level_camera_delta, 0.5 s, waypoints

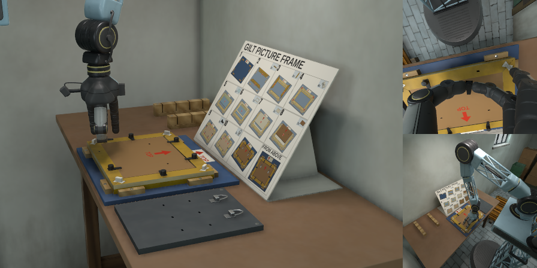R -265 468 1382, 0 100 1, -12 -1 99, 9, tips 0 -19 157, 30 95 176, 0 13 160, -30 94 176. Base. Camera 538, 0 31 95, 100 0 0

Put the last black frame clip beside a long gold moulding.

R480517523500470500491t500507496i500500500m500488493r500500500 B500500500
